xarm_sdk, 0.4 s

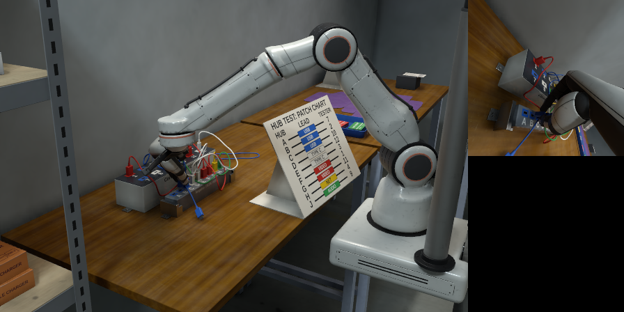R 656 181 967, -3 -51 -86, 93 -33 17, 0, tips 16 48 176, 25 72 175, 9 64 89, -14 61 79, -31 59 72. Base. Camera -199 1270 1560, 49 -80 -36, -85 -52 1
arm.set_servo_cartesian([656.0, 181.2, 967.0, 169.1, 28.8, 64.9])
arm.set_gripper_position(0)
arm.move_thumb(15.6, 47.7, 176.3)
arm.move_index(24.7, 71.6, 175.0)
arm.move_middle(9.2, 63.6, 89.4)
arm.move_ring(-14.2, 60.7, 79.3)
arm.move_little(-31.2, 59.4, 72.1)
base.move(0.0, 0.0, 0.0)

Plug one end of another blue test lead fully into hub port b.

arm.set_servo_cartesian([656.4, 179.4, 967.2, 169.0, 28.9, 64.9])
arm.move_thumb(22.5, 62.2, 172.4)
arm.move_index(26.5, 60.2, 170.2)
arm.move_middle(9.2, 63.0, 89.7)
arm.move_ring(-14.6, 60.7, 79.1)
arm.move_little(-30.7, 59.3, 72.2)
